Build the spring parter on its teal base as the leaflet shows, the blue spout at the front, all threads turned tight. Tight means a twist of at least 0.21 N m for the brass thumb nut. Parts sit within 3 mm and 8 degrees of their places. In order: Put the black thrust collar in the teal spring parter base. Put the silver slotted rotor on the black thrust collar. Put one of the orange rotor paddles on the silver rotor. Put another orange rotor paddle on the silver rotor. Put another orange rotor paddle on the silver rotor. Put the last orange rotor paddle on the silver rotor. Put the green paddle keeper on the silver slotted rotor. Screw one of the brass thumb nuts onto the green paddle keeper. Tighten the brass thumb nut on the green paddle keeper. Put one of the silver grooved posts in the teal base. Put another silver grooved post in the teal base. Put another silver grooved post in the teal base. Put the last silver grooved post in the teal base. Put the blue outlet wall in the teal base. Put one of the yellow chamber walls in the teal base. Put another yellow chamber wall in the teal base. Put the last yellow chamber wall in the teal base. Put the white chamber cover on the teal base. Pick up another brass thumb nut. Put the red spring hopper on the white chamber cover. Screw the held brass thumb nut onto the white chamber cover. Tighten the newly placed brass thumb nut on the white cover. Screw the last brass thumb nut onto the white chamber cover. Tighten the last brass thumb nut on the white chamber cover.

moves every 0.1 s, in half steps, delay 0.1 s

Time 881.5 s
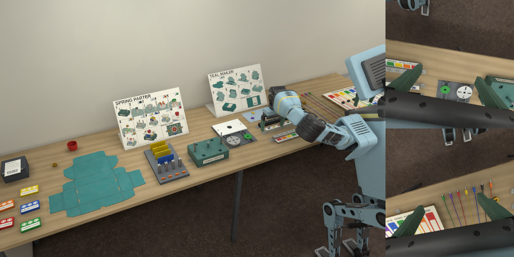C536 R759752663499600500407499464110e835710669 L604746593499600501406500465110e622693518

hold
B503503497
B511509491
B521516483
B530523475
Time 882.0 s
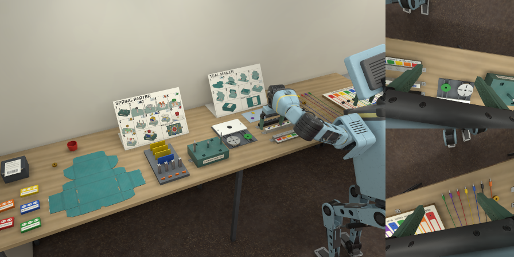C536 R757752666499600500405499468110e834710670 L599745602499600501405500468110e617693524

B535528470
B536528470
B533526473
B527521478
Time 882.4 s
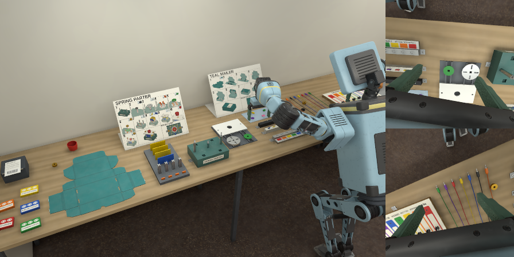C536 R750752675499600500403499475110e827710673 L588746624500600501403500476110e598693547

B517513485
B507505494
hold
hold
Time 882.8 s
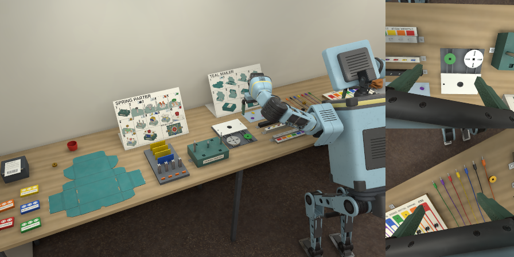C536 R748752678499600500402499478110e825710674 L585746632500600501402500478110e593693554

hold
hold
hold
hold
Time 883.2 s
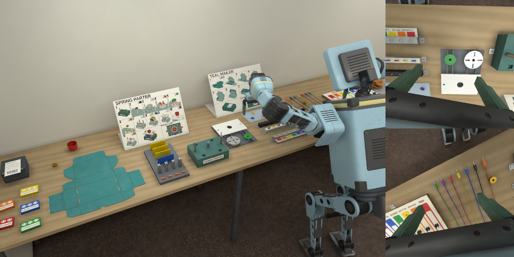C536 R748752678499600500402499478110e825710674 L585746631500600501402500478110e593693554

hold
hold
L500504500
L500508497502502496500
L502512496502504493500e489524493
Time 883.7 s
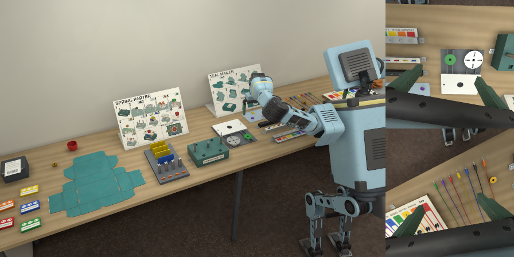C536 R748752678499600500402499478110e825710674 L585746631500600501402500479110e592694553

L505516496503504490500e485534494
L508522497501506489500e482540493
L512526499503510488500e479548496
L515530503503514485500e477554500
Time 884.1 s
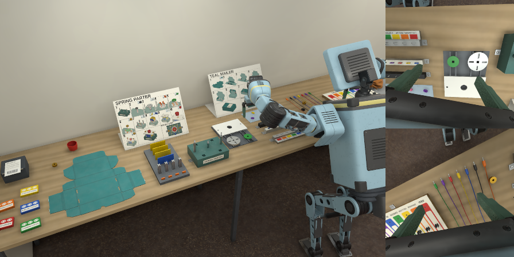C536 R748752678499600500402499478110e825710674 L586750630508600503402508483110e589703552

L517534509505516484500e476560506
L522536516505518484500e475566514
L530536525506522485500e474574525
L536536533506528485500e475576537
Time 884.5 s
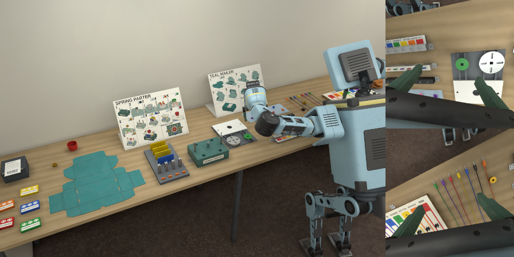C536 R748752678499600500402499478110e825710674 L592759634522597505402522499110e583717555

L542534541507532487500e478572550
L548530549507534489500e481568560
L554522554507538492500e485564572
L561516556508540497500e490552581
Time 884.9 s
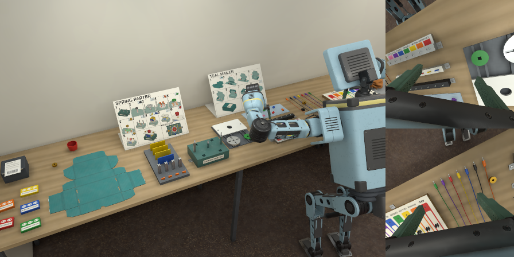C536 R748752678499600500402499478110e825710674 L600765643531595504407529522110e579733568

L564506559510542500500e498538585
L568498559508544504500e503524592
L570494557508544507500e509512597
L567486554507542509500e514500593
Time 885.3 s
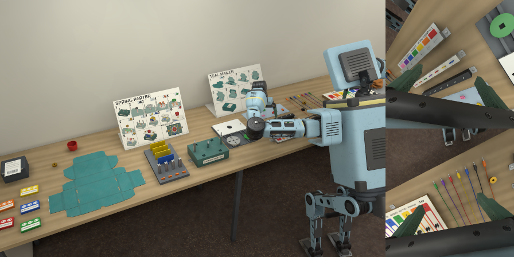C536 R748752678499600500402500478110e825710674 L617766657529596499421525557110e579738589

L562482548507540512500e520492591
L559478543508538517500e522482581
L555476538508534517500e526476576
L551476534508532517500e526470566
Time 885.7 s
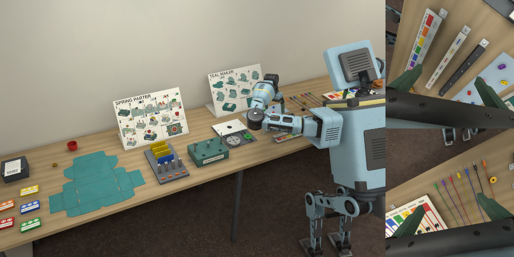C536 R748752678499600500402499478110e825709674 L628762666519598497437514576110e584735608

L542478528505528516500e524470554
L536478523505524516500e525472549
L529482518505520514500e522476538
L523484513504514512500e515480526
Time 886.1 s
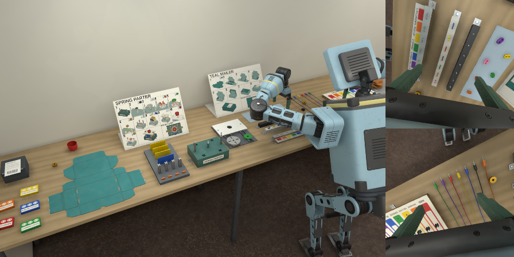C536 R749752678499600500402499478110e825710674 L638757673504600499454503589110e589729619

L516488508503510508500e515482519
L509494505501506504500
hold
L500504500
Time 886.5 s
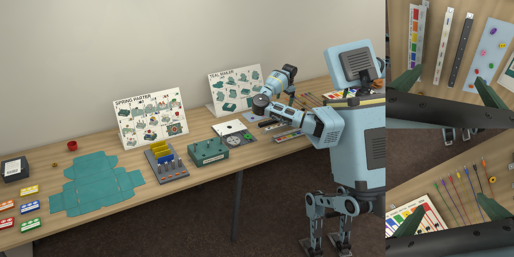C536 R748752678499600500402499478110e825709674 L640755674500600500459500591110e591726622

hold
hold
L519492515e512478516
Re500500500 L540486535e527456532
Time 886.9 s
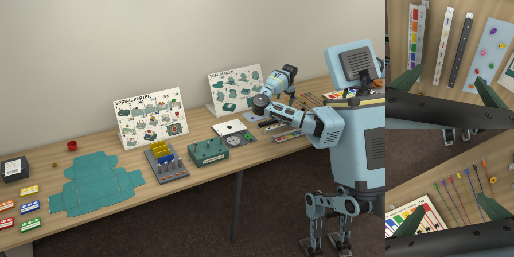C536 R748752678499600500402499478110e825709674 L642754675500600500459500591110e592725623

L560484552e544446547
L573488562501500502460e562448561
L578490568501500502460e571464566
L580490570500500500460
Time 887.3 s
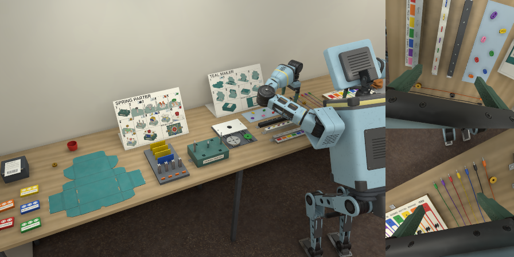C536 R749752678499600500402499478110e825709674 L655752687499600500459500591110e605714636

L580492570502500499500
L581494569
L582494570
L578500568503500500460e598490548
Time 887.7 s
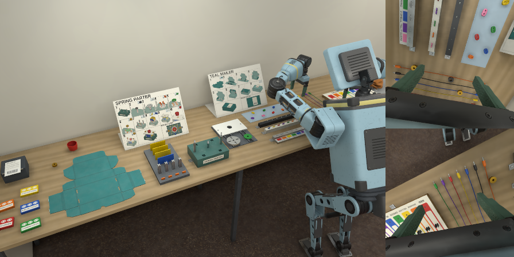C536 R748752678499600500402500478110e825709674 L672750703500600499459501591087e624713649

L576518565503500500460e597496541
L571536562
L552566548
L536588533
